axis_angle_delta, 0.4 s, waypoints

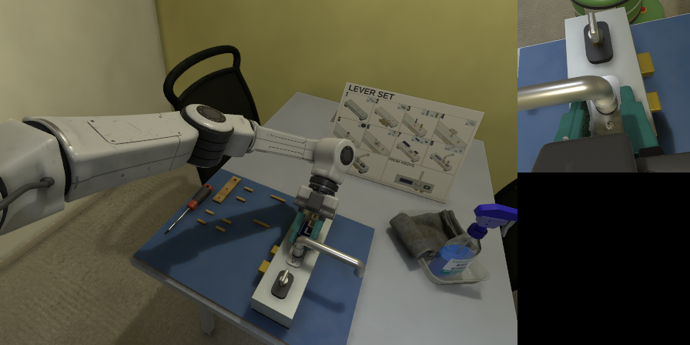R 560 -420 866, -65 38 -66, 51 86 -1, 33. Base. Camera 165 -265 1415, 76 -8 -65, -5 -100 6

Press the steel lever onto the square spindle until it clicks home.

position: 2.8 -1.5 3.3; rotation: -0.20 -0.48 0.85 7.3
base: 0.0 0.0 0.0
